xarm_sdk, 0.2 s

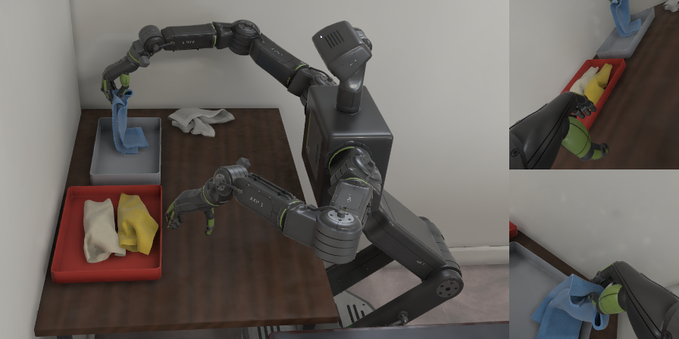R 647 -348 965, 4 0 -100, 100 0 4, 0, tips 16 46 122, 24 58 126, 3 57 125, -13 52 122, -27 53 109. L 431 200 903, 0 -6 -100, -85 53 -3, 64, tips 15 -7 124, 21 -86 125, 4 -86 125, -13 -87 121, -28 -89 109. Base. Camera 481 1466 1935, -13 -82 -56, -99 11 6
right.set_servo_cartesian([646.6, -347.7, 964.8, 177.7, 0.2, 89.9])
right.set_gripper_position(0)
right.move_thumb(15.7, 46.2, 121.8)
right.move_index(23.8, 57.8, 125.7)
right.move_middle(3.2, 57.2, 125.2)
right.move_ring(-12.7, 51.8, 122.1)
right.move_little(-27.3, 53.2, 109.4)
left.set_servo_cartesian([431.1, 200.2, 902.7, -178.1, -2.8, -121.8])
left.set_gripper_position(567)
left.move_thumb(14.7, -7.2, 124.2)
left.move_index(21.3, -86.2, 125.1)
left.move_middle(3.7, -86.3, 125.0)
left.move_ring(-12.6, -86.6, 121.4)
left.move_little(-27.7, -88.8, 109.4)
base.move(0.0, 0.0, 0.0)

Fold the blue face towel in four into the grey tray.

right.set_servo_cartesian([644.6, -346.5, 985.7, 176.5, 0.0, 89.5])
right.move_thumb(19.3, 71.8, 107.7)
right.move_index(20.2, 39.1, 117.4)
right.move_middle(4.3, 47.3, 120.3)
right.move_ring(-12.6, 51.6, 122.0)
right.move_little(-27.2, 53.2, 109.4)
left.set_servo_cartesian([431.2, 200.3, 902.7, -178.1, -2.8, -121.8])
left.set_gripper_position(570)
left.move_thumb(14.7, -7.0, 124.2)
left.move_index(21.2, -86.4, 125.1)
left.move_middle(3.7, -86.5, 125.0)
left.move_ring(-12.6, -86.8, 121.4)
left.move_little(-27.4, -88.3, 109.5)
